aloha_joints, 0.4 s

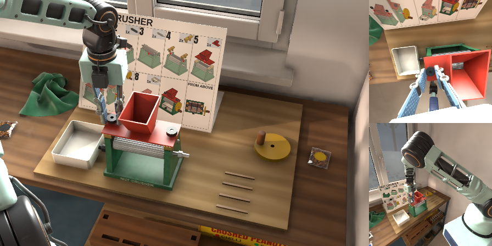R joints -62 56 -54 95 52 58 145, 504 234 180, 0 0 -100, 42 -91 0, 26. Torso joints 450. Base. Camera -100 -344 948, 61 37 -70, 52 -85 0
[-1.090, 0.973, -0.942, 1.663, 0.912, 1.007, 2.536, 0.19, 0.450, 0.000, 0.000, 0.000]

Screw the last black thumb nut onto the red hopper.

[-1.101, 0.990, -0.972, 1.658, 0.946, 1.032, 2.737, 0.30, 0.450, 0.000, 0.000, 0.000]
